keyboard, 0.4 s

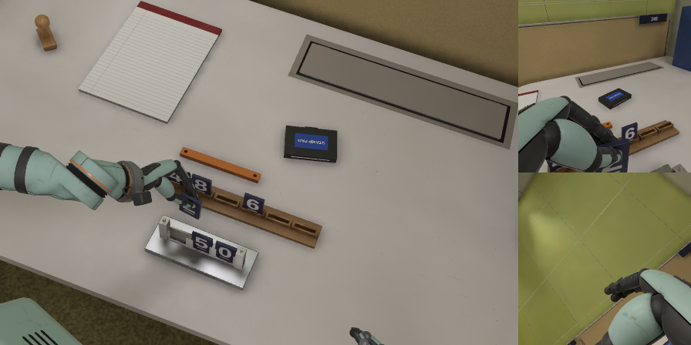R 164 815 237, -82 -16 55, 57 -29 77, 81, tips 13 -10 103, 18 89 104, 3 90 105. L -33 1003 575, 60 76 -23, -36 1 -93, 2, tips 12 -33 105, 18 -46 106, 3 -48 105. Camera 1168, 7 84 53, 100 -8 0

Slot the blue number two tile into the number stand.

L> a16 f20 s5 x2
